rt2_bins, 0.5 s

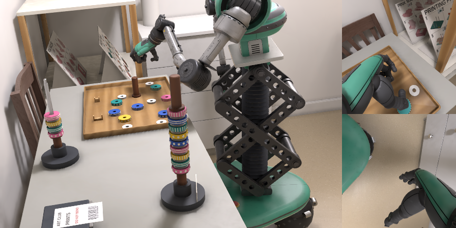R 7 -357 518, -69 16 -70, 60 -42 -68, 96, tips 15 -12 123, 21 106 124, 4 106 125, -13 107 122, -28 104 102. L 440 -83 882, -1 -35 -94, -100 3 0, 30, tips 16 -16 107, 16 -78 107, 6 -44 74, -10 -40 66, -22 -39 60. Base. Camera 242 1763 1460, 5 -91 -41, -100 -2 -7

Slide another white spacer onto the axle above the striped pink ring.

0 128 128 128 128 128 128 0 128 128 128 128 128 128 128 128 128 128 128 128 128 128 128 123 108 59 129 128 118 176 128 128 128 128 128 128 128 128 128 128 128 128 128 128 128 128 128 128
